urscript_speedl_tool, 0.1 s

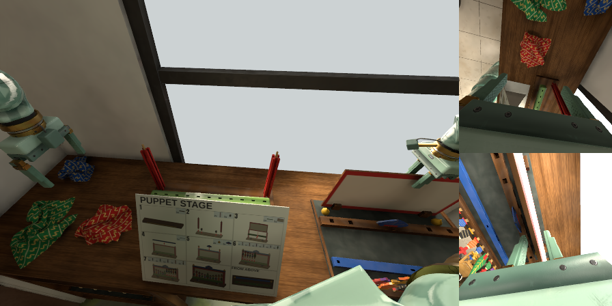R 613 473 365, 0 100 0, 10 0 100, 34. L -447 356 324, 0 100 0, 8 0 100, 110. Base. Camera 688, 0 69 72, 100 0 0

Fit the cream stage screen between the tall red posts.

speedl(in_tool([0.006, -0.002, 0.020, 0.00, 0.00, 0.00]), a=5) # right
rq_move(176) # right
speedl(in_tool([0.000, 0.000, 0.000, 0.00, 0.00, 0.00]), a=5) # left
rq_move(0) # left
set_base([0.000, 0.000, 0.00])
